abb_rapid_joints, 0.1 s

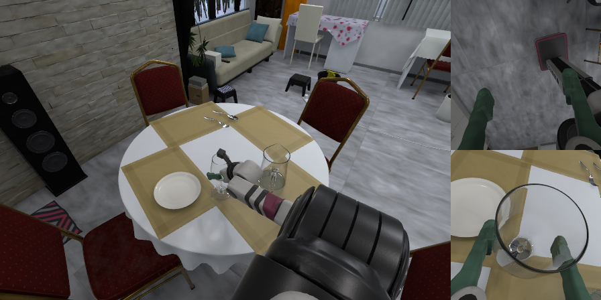R joints 1 35 72 21 -27 20, 460 -544 143, 72 -26 -64, -34 -94 -1, 81. L joints 16 139 112 -39 88 -161, 270 288 602, 0 0 -100, 0 -100 0, 100. Torso joints 887. Camera 98 -67 794, 43 -60 -67, -81 -58 0
T_ROB_R: MoveAbsJ [0.6,35.3,71.5,21.1,-26.6,20.2], vmax, fine, tool0;
T_ROB_R: g_MoveTo 80.9;
T_ROB_L: MoveAbsJ [16.0,139.0,111.6,-38.6,88.5,-161.4], vmax, fine, tool0;
T_ROB_L: g_MoveTo 100.0;
Set_torso [887.0];

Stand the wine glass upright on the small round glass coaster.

T_ROB_R: MoveAbsJ [0.8,35.2,71.0,21.1,-26.6,19.9], vmax, fine, tool0;
T_ROB_R: g_MoveTo 100.0;
T_ROB_L: MoveAbsJ [15.7,139.4,111.6,-38.3,88.2,-161.6], vmax, fine, tool0;
